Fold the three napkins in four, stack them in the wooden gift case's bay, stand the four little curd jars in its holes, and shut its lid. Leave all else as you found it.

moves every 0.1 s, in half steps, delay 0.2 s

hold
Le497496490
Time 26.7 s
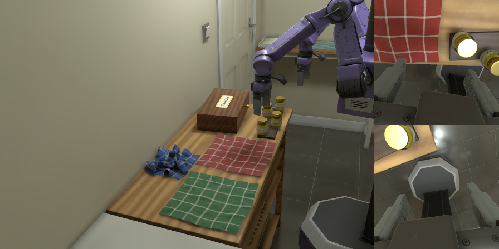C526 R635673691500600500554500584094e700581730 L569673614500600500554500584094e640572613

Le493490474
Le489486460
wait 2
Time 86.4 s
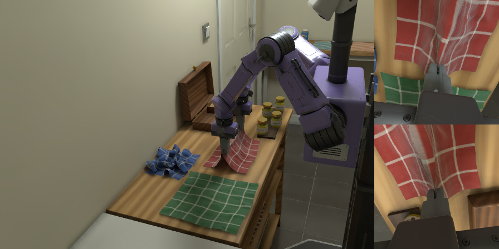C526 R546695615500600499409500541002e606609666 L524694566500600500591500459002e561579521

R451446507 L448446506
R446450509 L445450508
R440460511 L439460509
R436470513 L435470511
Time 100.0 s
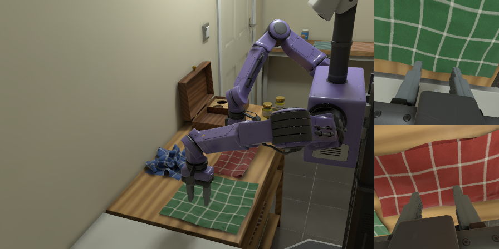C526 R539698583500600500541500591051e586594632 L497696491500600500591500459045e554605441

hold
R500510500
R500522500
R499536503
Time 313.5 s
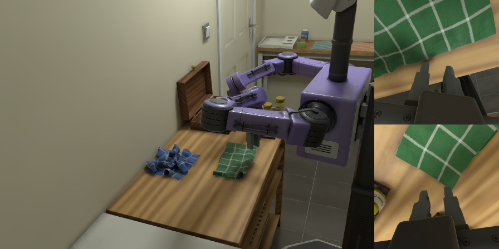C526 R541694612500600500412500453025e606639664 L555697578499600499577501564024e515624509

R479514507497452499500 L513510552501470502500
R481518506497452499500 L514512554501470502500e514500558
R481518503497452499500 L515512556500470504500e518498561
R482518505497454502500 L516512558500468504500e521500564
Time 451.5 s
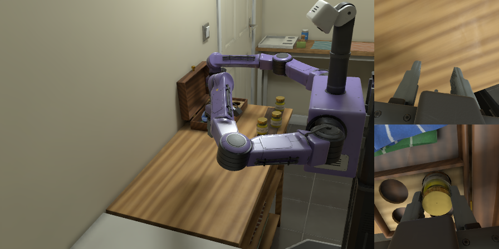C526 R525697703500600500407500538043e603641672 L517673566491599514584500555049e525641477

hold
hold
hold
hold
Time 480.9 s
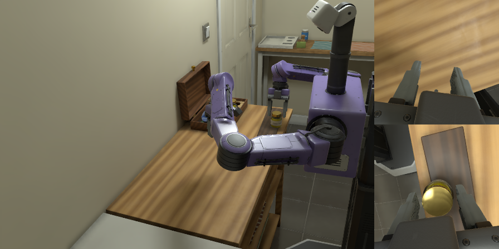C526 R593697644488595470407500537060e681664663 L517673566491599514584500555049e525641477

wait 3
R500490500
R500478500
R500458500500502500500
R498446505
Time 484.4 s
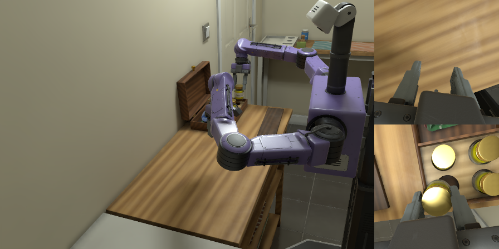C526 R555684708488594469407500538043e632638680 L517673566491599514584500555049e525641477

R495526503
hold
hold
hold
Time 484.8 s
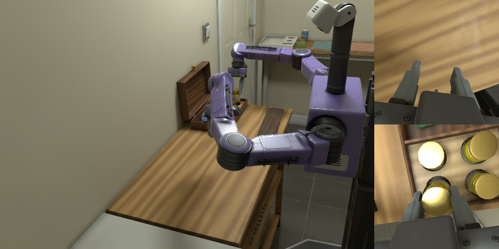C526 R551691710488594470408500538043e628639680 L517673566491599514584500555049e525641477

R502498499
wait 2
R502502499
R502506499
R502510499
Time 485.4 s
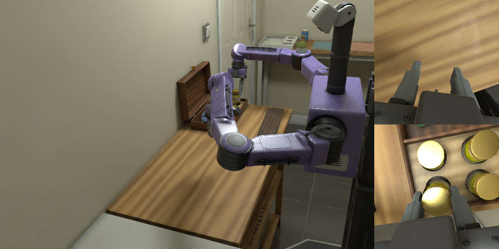C526 R551691710488594470408500538043e628639680 L517673566491599514584500555049e525641477

R500510500
R500510500
R500510500
R500510500
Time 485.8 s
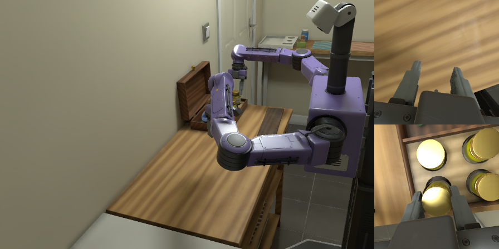C526 R551693710488594470408500538043e628640680 L517673566491599514584500555049e525641477

R502512499
R501514502
R501498502
hold
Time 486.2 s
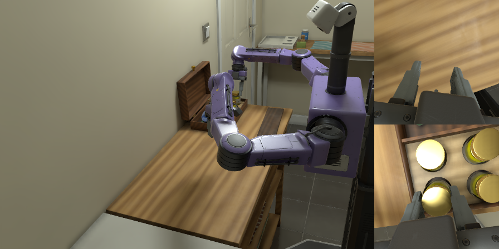C526 R551695710487594470408500538043e628640680 L517673566491599514584500555049e525641477

hold
hold
hold
hold
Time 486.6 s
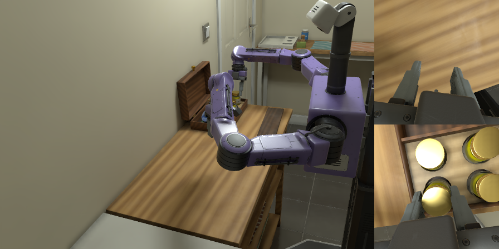C526 R551694710488594470408500538043e628640680 L517673566491599514584500555049e525641477

R500500500
R499502498
R499506498
R499510498
R501512497
R502512499
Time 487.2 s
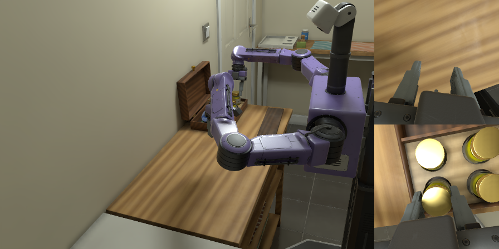C526 R551694710487594470408500538043e628640680 L517673566491599514584500555049e525641477

R502512499
R500512500
R500512500
R500512500
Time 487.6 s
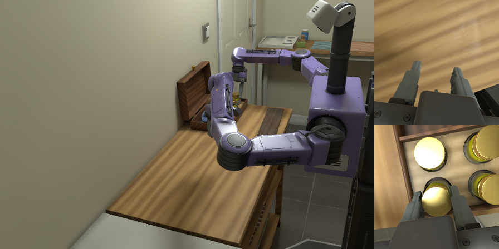C526 R551697710488594470408500538043e628641680 L517673566491599514584500555049e525641477

R500510500
hold
hold
hold
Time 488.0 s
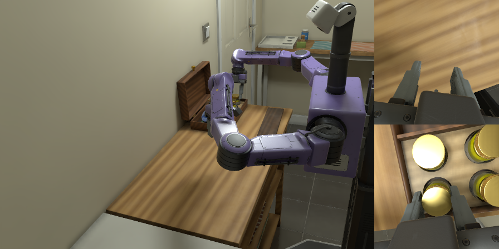C526 R551698710488594470408500538043e628641680 L517673566491599514584500555049e525641477

hold
R500500500
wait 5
R500500500500500500517
hold
hold
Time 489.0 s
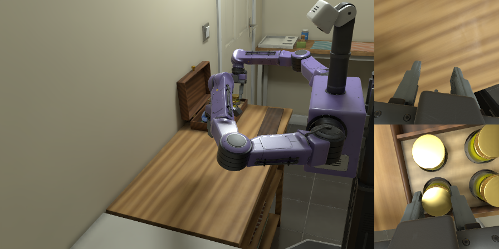C526 R551698710488595470408500538043e628641680 L517673566491599514584500555049e525641477

hold
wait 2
R499488498
R499476498
R499456498500502500500
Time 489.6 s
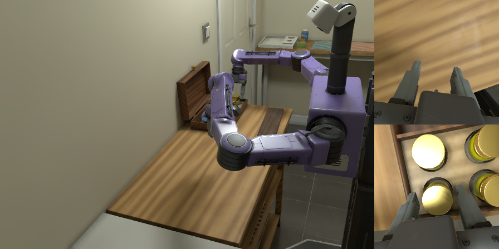C526 R551698710488595470408500538060e628641680 L517673566491599514584500555049e525641477

R498440497500506500500
R491428491499516503500
R484424488499526503500
R480426484498536505500
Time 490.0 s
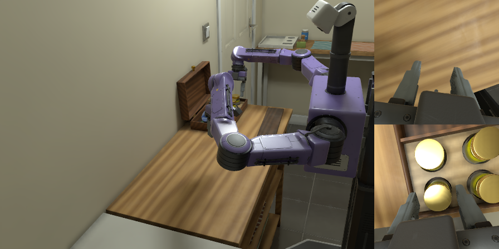C526 R551693710487595470408500539060e628639680 L517673566491599514584500555049e525641477

R477432483498542505497
R474440482497544506500
R473442481497546506500
R473444481497546506500
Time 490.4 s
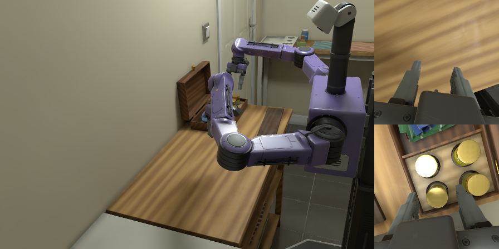C526 R548680707479594473418498557057e632636680 L517673566491599514584500555049e525641477

R474444482497546506500
R472446483497546506500
R471446484497546506497
R467446482497546506500
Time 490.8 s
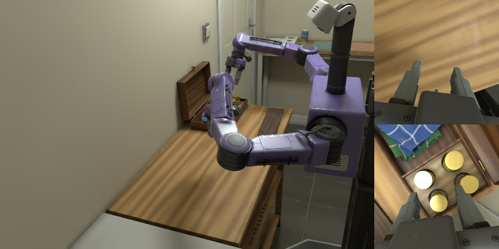C526 R543672704470593478434496575057e634634679 L517673566491599514584500555049e525641477

R463444482497546506500
R458446482498544505500
R454446482498546505497e485482494
R451448481497546506500
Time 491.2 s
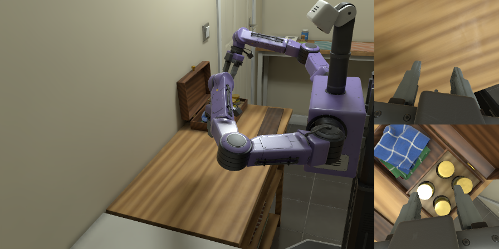C526 R539664702463591484453496588054e635632679 L517673566491599514584500555049e525641477

R448448481497546506500
R446448482497546506500
R446448482498546505497
R446448482498546505500
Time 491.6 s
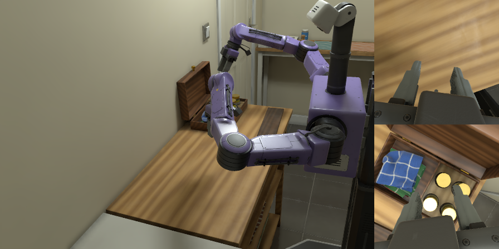C526 R530655699457590494479496598051e631627678 L517673566491599514584500555049e525641477

R447448483499546507500
R446448484498546508500
R444450485498546508496
R436454487497544506500
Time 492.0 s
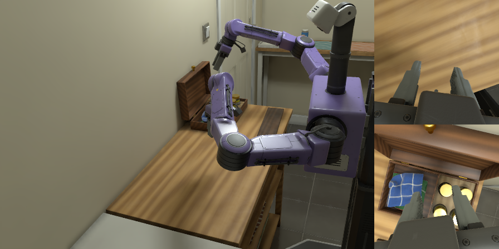C526 R522647697454589505505497600048e625621675 L517673566491599514584500555049e525641477

R429462491498542505500e431468465
R426478498498534505500
R426492502500526504500
R438500507499516503500
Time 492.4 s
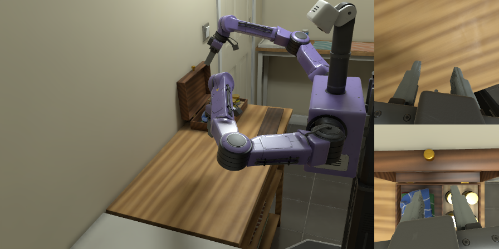C526 R512640695454587515528499596044e615616670 L517673566491599514584500555049e525641477

R451502507501510502497
R469502506501506502497
hold
hold
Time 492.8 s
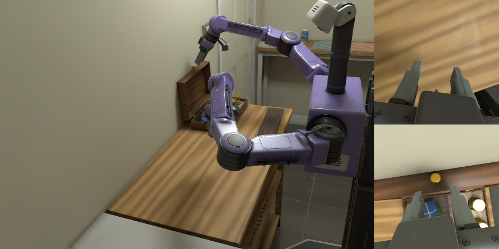C526 R502640696454587519537500593041e605615665 L517673566491599514584500555049e525641477

hold
hold
hold
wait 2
R500502500
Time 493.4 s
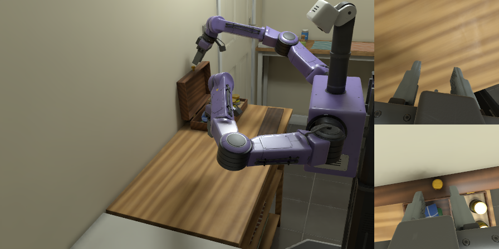C526 R501640696454586520538499592041e605615665 L517673566491599514584500555049e525641477

R497506502
R495510503
R493512504
R492514502
R492514502
R493514504
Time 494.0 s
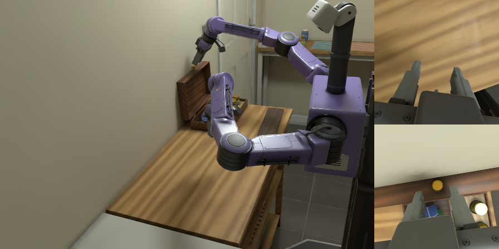C526 R500641697454586520538499592041e604615664 L517673566491599514584500555049e525641477

R493512504
R493512504
R493512504
R493514504
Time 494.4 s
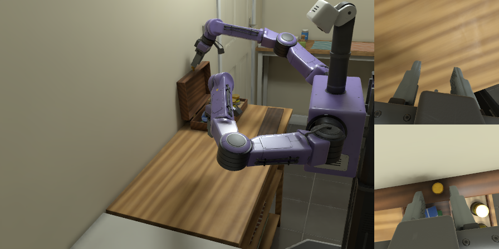C526 R499643697454586520538499592041e603616664 L517673566491599514584500555049e525641477

R493514504497500499500
R492514502
R492514502
R492512502
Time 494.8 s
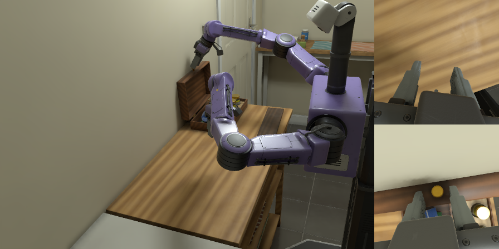C526 R498646698454587519538500592041e601617664 L517673566491599514584500555049e525641477

R492512502
R493512504
R491514505
R493512504
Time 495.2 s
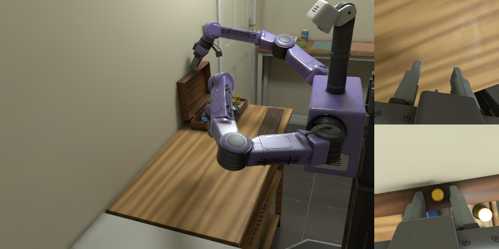C526 R496648698454587519538500592041e600618664 L517673566491599514584500555049e525641477

hold
hold
hold
R500500500500500500493
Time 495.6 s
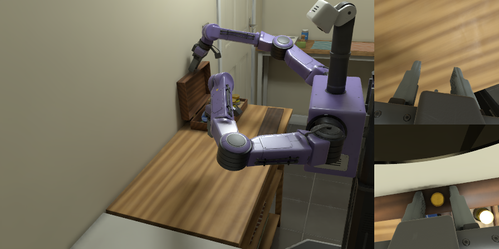C526 R495649699454587519538500592041e599619663 L517673566491599514584500555049e525641477

hold
R500500500500500500493
hold
R500500500500500500493
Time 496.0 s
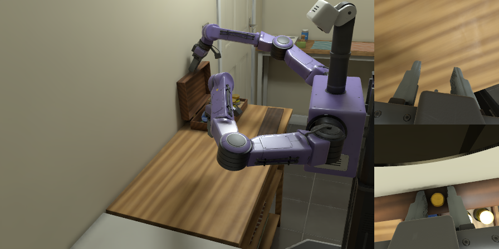C526 R495650699454587519538500592027e599619663 L517673566491599514584500555049e525641477

hold
R499500498500500500493
hold
R499500498500500500493
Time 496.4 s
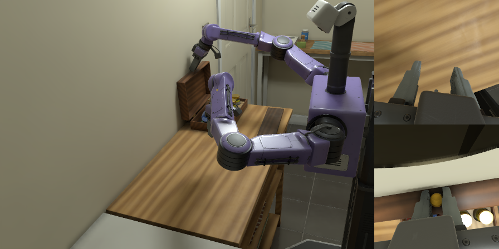C526 R495650699454587519538500592020e599619663 L517673566491599514584500555049e525641477

R499500498500500500504
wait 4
R504498495
R510498494
R519496489
R527494487501498502500
R537494484
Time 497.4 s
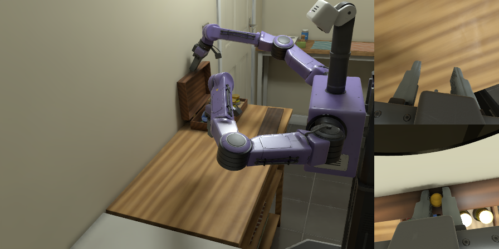C526 R497649699454587519538500592020e601618664 L517673566491599514584500555049e525641477

R544494480e552496528
R550496479e561500528
R555498476e561502528
R557500475e565504526
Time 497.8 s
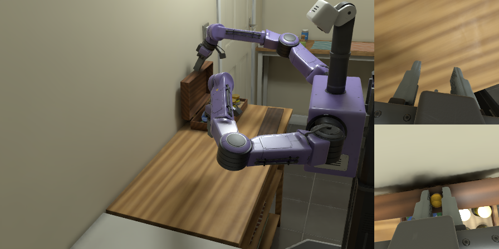C526 R502649696453586519538500593020e607617667 L517673566491599514584500555049e525641477

R557502475e561506523
R558504477e560508522
R558506477e557512521
R560510476
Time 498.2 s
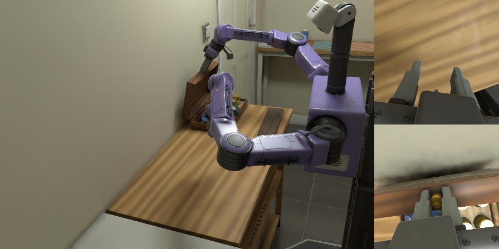C526 R510649693453586519538500593020e617618671 L517673566491599514584500555049e525641477

R560512476
R558514477
R558516477
R556518478
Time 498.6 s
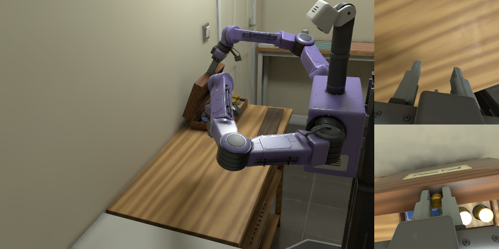C526 R519651689453586519538500593020e626620675 L517673566491599514584500555049e525641477

R556520478
R555522479
R555524479
R554526482
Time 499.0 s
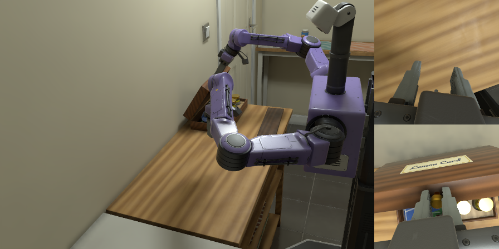C526 R527655685453586519538500593020e635624677 L517673566491599514584500555049e525641477

R554530482
R551532481
R549536482
R548538483
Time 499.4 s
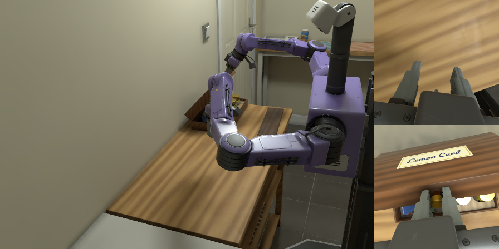C526 R536660682453586519537500593020e644632679 L517673566491599514584500555049e525641477

R546540484
R544542485
R542544486
R540546485
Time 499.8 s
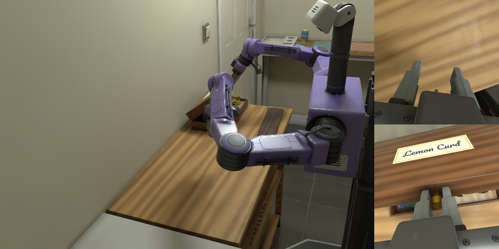C526 R543667679453586519538500593020e650640679 L517673566491599514584500555049e525641477

R538548486501500497500
R536550487
R534552488
R533554489
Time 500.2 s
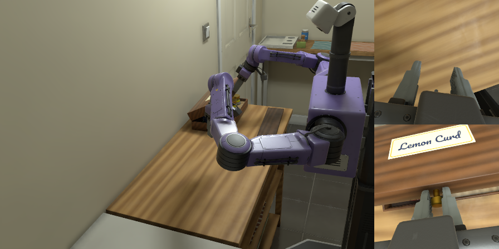C526 R548675677453586519538500593020e655647678 L517673566491599514584500555049e525641477

R530554488
R526554490
R523552492
R519546494
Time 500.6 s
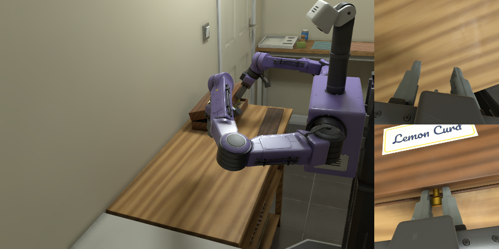C526 R553683676453586519537500593020e660654677 L517673566491599514584500555049e525641477

R515538494
R513532495
R510524497
R508514498
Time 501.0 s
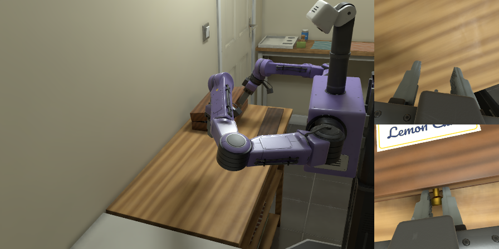C526 R555689675453586519537500593020e662658675 L517673566491599514584500555049e525641477

hold
hold
hold
hold
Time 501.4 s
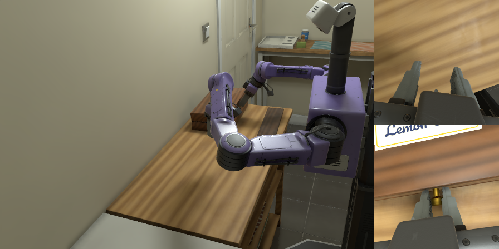C526 R555692675453586519537500593020e663659675 L517673566491599514584500555049e525641477

R503500498
R503502498
R505504497499502498500
R505506497
R505508497
R505510497
R507510496
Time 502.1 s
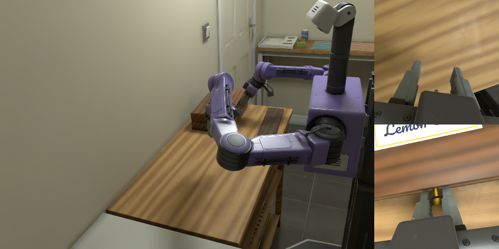C526 R555693674453586519538500593020e663660674 L517673566491599514584500555049e525641477

R507510496
R505510497
R505510497
R505508497
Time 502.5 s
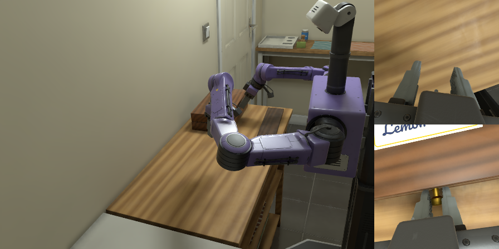C526 R556695674453586519538500592020e664660674 L517673566491599514584500555049e525641477

R505508497
R505508497
R505510497
R505510497
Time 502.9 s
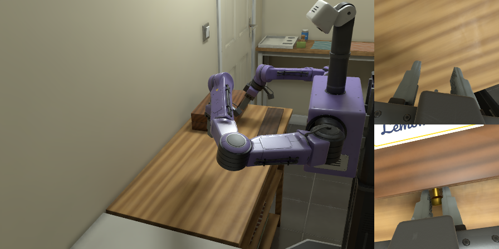C526 R556696674453586519538500592020e664661674 L517673566491599514584500555049e525641477

R502498499500500500500
R503498498499500498500
hold
hold
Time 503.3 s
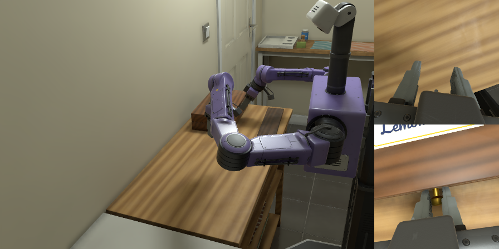C526 R556697674453586520538500592020e664661674 L517673566491599514584500555049e525641477

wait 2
R503498498499500498500
hold
R503500498
hold
R502502499
hold
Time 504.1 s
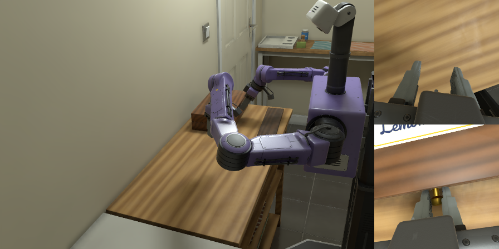C526 R556697674454586519538500592020e664661674 L517673566491599514584500555049e525641477

R502504499
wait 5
R500498500500500500500
hold
hold
hold
R500500500500500500525
hold
hold
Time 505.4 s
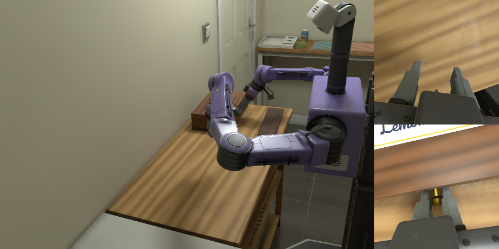C526 R556696674454586519539500592022e664660674 L517673566491599514584500555049e525641477

hold
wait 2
R503494498
R509488495499500498504
R517476493
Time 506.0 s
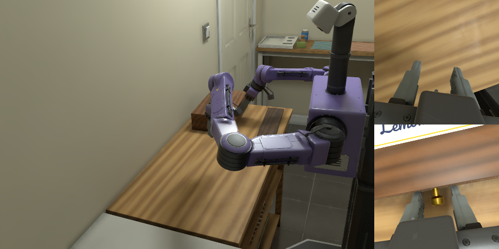C526 R556697674453586519538500592045e664660674 L517673566491599514584500555049e525641477

R523462492499500498504
R528450493
R532442496500500500504
R533438498
